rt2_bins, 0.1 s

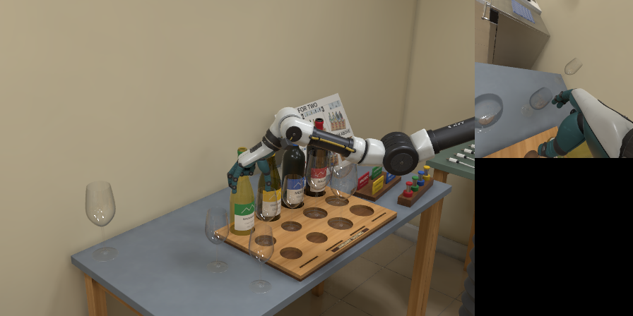R 672 -427 253, 1 0 -100, 98 -21 1, 82, tips 15 -2 124, 24 95 126, 7 95 125, -10 40 66, -21 39 60. Base. Camera 1114 1027 989, -25 -89 -39, -96 26 0

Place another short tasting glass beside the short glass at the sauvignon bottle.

0 130 128 127 128 129 128 38 128 128 128 128 128 128 128 128 128 128 128 128 128 128 128 141 128 128
